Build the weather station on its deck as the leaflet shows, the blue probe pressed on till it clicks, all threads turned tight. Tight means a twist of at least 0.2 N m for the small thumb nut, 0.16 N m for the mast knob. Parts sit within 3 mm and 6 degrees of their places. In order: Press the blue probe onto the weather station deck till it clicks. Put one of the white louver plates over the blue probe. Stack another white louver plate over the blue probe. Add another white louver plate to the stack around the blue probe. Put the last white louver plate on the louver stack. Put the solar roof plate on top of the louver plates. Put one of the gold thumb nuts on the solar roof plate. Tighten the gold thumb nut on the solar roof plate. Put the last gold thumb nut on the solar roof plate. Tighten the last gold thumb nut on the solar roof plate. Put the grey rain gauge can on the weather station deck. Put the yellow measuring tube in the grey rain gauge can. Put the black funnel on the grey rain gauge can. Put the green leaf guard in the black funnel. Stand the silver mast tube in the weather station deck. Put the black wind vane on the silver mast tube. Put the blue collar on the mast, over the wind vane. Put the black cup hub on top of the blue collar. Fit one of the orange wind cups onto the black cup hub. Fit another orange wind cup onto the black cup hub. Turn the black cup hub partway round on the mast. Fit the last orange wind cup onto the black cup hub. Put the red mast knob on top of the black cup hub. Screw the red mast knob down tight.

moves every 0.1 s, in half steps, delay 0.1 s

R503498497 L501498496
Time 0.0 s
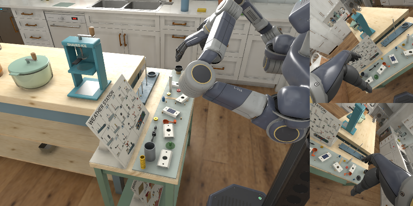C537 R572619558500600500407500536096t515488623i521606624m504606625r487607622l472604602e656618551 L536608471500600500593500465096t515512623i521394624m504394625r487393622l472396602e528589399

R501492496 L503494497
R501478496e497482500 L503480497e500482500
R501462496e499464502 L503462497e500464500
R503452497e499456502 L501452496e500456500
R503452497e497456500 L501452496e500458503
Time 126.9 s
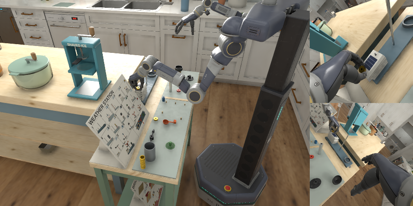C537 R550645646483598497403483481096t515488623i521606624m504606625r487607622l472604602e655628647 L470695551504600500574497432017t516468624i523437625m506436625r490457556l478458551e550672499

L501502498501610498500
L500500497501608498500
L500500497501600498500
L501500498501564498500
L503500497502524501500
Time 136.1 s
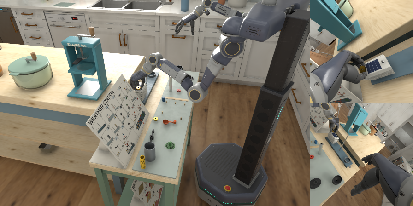C537 R550645646483598497403483481096t515488623i521606624m504606625r487607622l472604602e655628647 L469695551500600499598499478017t516469624i524437625m506437625r490460561l479460555e553673502

L501498498500610500500r500499497l500499498
L501498498501610498500
L501498498501610498500
L503498500501610498500t500482494r500499498l500499498
L503498500501602498500
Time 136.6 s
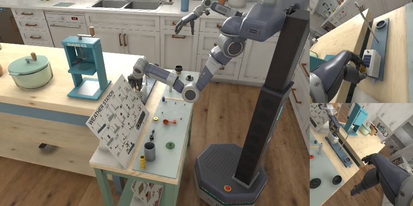C537 R550645646483598497403483481096t515488623i521606624m504606625r487607622l472604602e655628647 L469695551500600499532499405016t516469624i524437625m506438625r490459557l478459552e541666495

L503496500500564500500
L503496500500524500500
hold
Lt499488496i499507498m500505498r499499500
hold
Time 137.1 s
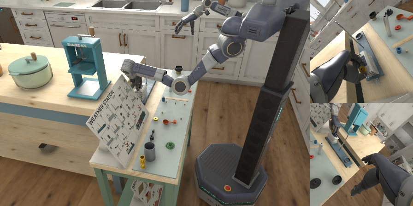C537 R550645646483599497403483481096t515488623i521606624m504606625r487607622l472604602e655628648 L469695551500600499483499401016t516469624i524437625m506437625r490458556l478458550e530657497

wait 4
Lt500494498i499503499m500503499
L503496500500498500500t500501500i500501500m500501500
L503496500500490500500t500501500i500498500m500498500
L504496498500474500500t500502500i500497500m500497500
L504498498500442500500t500503500i500496500m500496500
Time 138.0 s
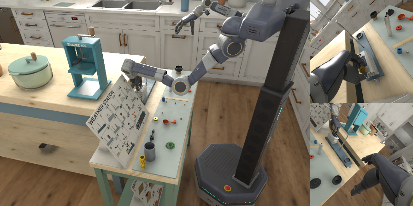C537 R550645646483599497403483481096t515488623i521606624m504606625r487607622l472604602e655628647 L469695551500600499487499401020t515471624i524436626m505436625r490457556l478458550e531657496

L504500498499410502500t500505500i500495500m500496500r500501502l500501501
L504500498499394502500t500503500i500497500r500503503l501502505
L504498501502392501500t500502500m501498500r500502506l500501504
L503498503502392501500r500501504l501501506
L502498501499392502500r500500503
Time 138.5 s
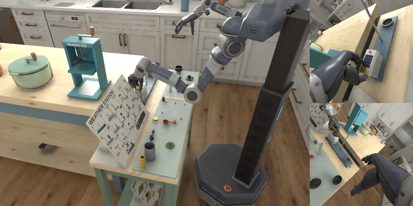C537 R550645646483599497403483481096t515488623i521606624m504606625r487607622l472604602e655628647 L470695551501600499562499421029t515475624i524431626m506431625r490460560l478460554e548670497

L502500501499392502500r500500502l501501503e513508527
L502500501500392500500i499500500r500500502
L502500501500392500500r500500502l500500501
L502500501499392502500r500500502l500500501
L500500500497392500500r500500502
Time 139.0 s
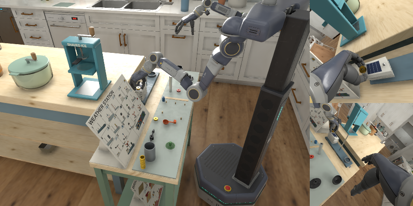C537 R550645646483599497403483481096t515488623i521606624m504606625r487607622l472604602e655628648 L470695552500600500599500511030t515476624i524431626m506431625r490460564l479461558e551672505

L500498500498392499500
L502498501498390499500
L503498500498398499500
L504498501500438500500
L504498498500478500500
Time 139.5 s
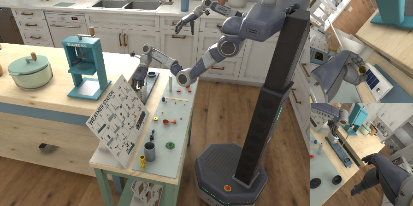C537 R550645646483599497403483481096t515488623i521606624m504606625r487607622l472604602e655628648 L469695552500600500544500590030t515476624i523431626m506431625r490460566l479461559e539660525

hold
hold
hold
hold
L498500499
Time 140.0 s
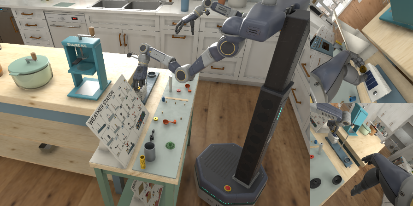C537 R550645646483598497403483481096t515488623i521606624m504606625r487607622l472604602e655628648 L470695552500600500535500594030t515476624i523431626m506431625r490460566l479461559e538658527

hold
L500500497
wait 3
L501498498500502500500t500492500i500506500m500505500
L501498498500504500500t500490500
L501500498500508500500t500496500i500506500m500505500
